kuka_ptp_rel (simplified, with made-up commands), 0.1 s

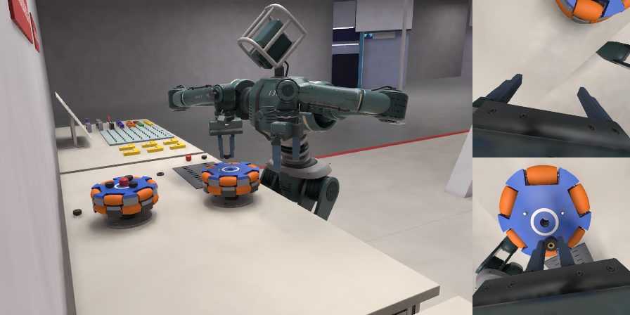R joints 95 3 -83 93 96 -97 -146, 372 72 151, -1 -1 -100, 84 -55 -1, 25. L joints 114 77 -98 119 -78 101 -31, 361 339 173, 0 0 -100, -96 -27 0, 110. Torso joints 358. Base. Camera 1181 1083 480, -62 -74 -26, -76 65 -4

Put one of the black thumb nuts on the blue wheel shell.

R: PTP_REL {A1 -0.03, A2 -3.82, A3 -0.22, A4 -3.90, A5 -0.62, A6 0.10, A7 -0.92}
R: GRIP(0.3)
